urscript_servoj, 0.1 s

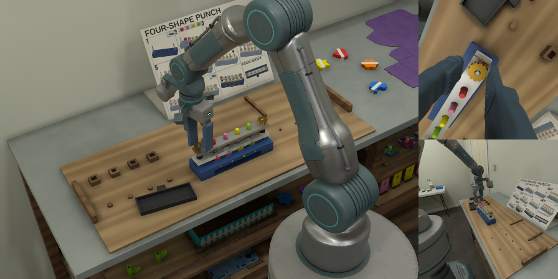R joints -3 24 112 0 44 85, 520 23 120, 0 0 -100, 99 13 0, 37. Torso joints 191. Base. Camera -482 761 1174, 60 -47 -65, -64 -77 -4
servoj([-0.0486, 0.4152, 1.9590, -0.0040, 0.7674, 1.4912])
rq_move(151)
set_torso([0.191])
set_base([0.000, 0.000, 0.0000])

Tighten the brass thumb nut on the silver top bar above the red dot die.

servoj([-0.0646, 0.4095, 1.9692, -0.0060, 0.7622, 1.0028])
